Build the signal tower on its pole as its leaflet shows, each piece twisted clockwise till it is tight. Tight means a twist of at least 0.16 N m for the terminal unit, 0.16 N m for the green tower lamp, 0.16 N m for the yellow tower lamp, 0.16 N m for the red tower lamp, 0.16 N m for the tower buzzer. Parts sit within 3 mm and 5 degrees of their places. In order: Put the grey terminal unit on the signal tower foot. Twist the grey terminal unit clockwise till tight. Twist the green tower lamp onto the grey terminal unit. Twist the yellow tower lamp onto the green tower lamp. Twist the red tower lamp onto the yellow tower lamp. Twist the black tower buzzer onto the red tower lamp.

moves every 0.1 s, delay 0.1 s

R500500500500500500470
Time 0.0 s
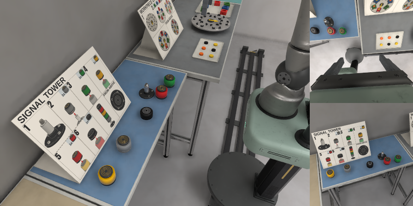C544 R558601493500600500536500593110e620533427

R494504492500497500500
R485509478500493500500
R477514466500490500500
R472517458500487500500
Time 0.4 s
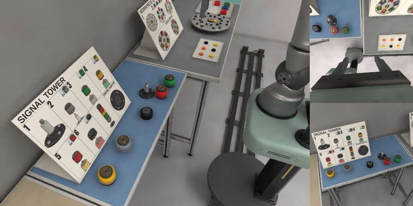C544 R552605484500600500527500596080e619532425

R469518455500484500500
R468519454500483500500
R469520454500482500500
R469520454500482500500
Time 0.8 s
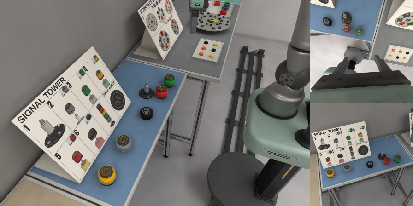C544 R538613464501600500501499600080e616533424

R469520454499482501500
R469520454499481501500
R469520455500480500500
R468520455500480500500
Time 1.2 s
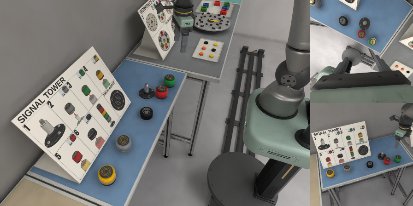C544 R524622444500600500472500596080e608535426

R468520455500480500500
R469520454500480501500
R469521454499481501500
R470521454499481500500
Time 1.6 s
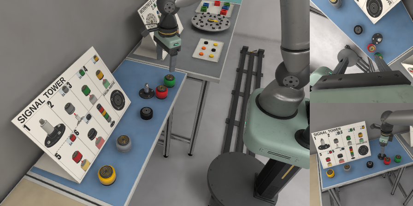C544 R510631424500600500444500583080e594539429

R469521455500480500500e462519503
R469521455500480501500
R469522456500481501500
R470523455500482500500
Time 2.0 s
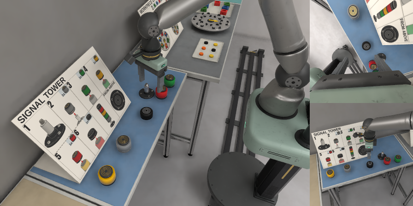C544 R496641404500600500422500562080e576549428

R470523455500483500500
R469523456500483501500
R470525456499484501500
R471527458499485501500
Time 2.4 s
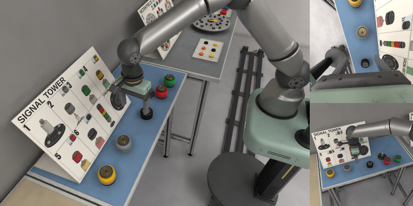C544 R482652384501600500408501539080e559563421

R477524467500488501500
R485520478500492501500
R492512489500495501500
R497505497
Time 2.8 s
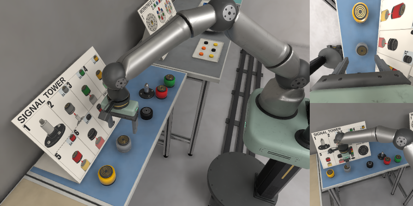C544 R475660373500600500403500526080e550574414

hold
hold
R500502500
R500513500
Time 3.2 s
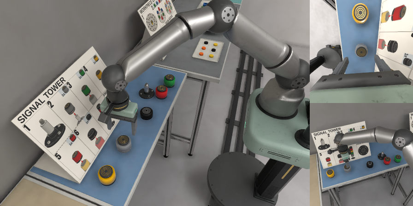C544 R475661373500600500403500526080e550574414

R499525500
R499533499
R500535499
R500531500
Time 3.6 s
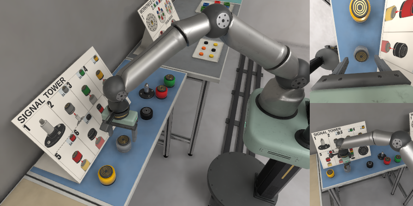C544 R474674373500600500403500526080e547579413

R500524500
R500514500
R500507500500500500470
hold
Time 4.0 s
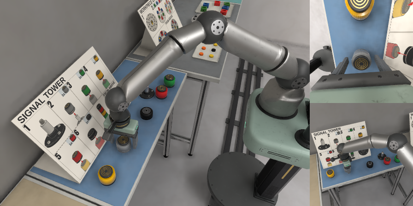C544 R474681373500600500403500526078e545583413

R500501500
hold
hold
R500500500500500500493
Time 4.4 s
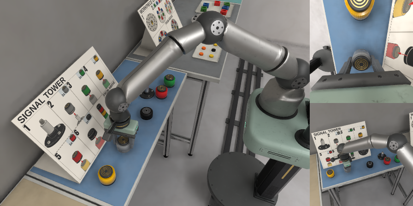C544 R474682373500600500403500526054e545583413

R500500500500500500504
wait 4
R500493501
R501483504500498500500
R503470514500489500500
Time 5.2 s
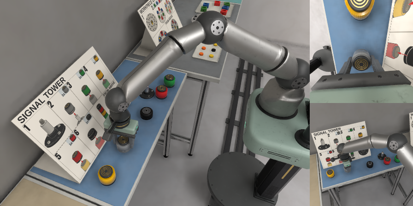C544 R474679373500600500403500525054e546581414

R506462526500479500500
R510463540500473500500e517476537
R513470550500469499500
R513478556500466499500
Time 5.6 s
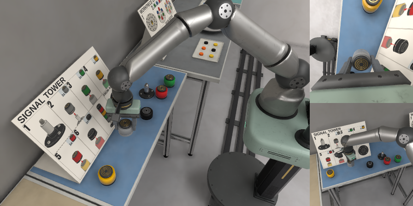C544 R478664387499600500400499492054e554570428

R514484558500464499500
R515490559500463500500
R515494560500463500500
R515497560500463500500
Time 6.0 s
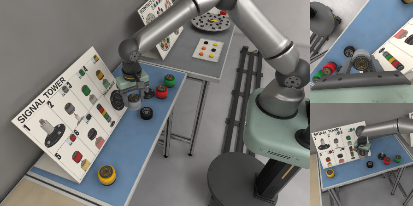C544 R485658413499600500420500440054e564565447

R514500560500465499500
R514504559500467499500
R514507556500470500500
R511509543500477500500e516509529
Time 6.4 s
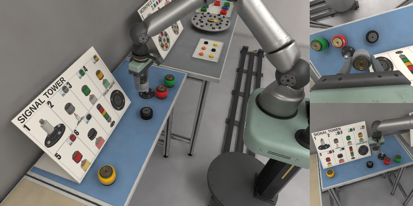C544 R491659439500600500461500408054e574566463

R507509529500485500500
R503506514500493500500
R501501504
R500500500
